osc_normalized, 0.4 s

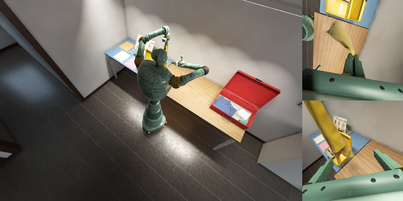R 465 -21 557, 55 66 -51, 76 -65 0, 110. L 514 183 722, 34 -1 -94, 94 0 34, 3. Base. Camera -803 -512 1720, 42 30 -86, 59 -81 1

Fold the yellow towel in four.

[0.000, 0.000, 0.000, 0.000, 0.000, 0.000, -0.99, 0.000, 0.000, 0.000, 0.000, 0.000, 0.000, 0.98, -0.001, -0.226, 0.001]
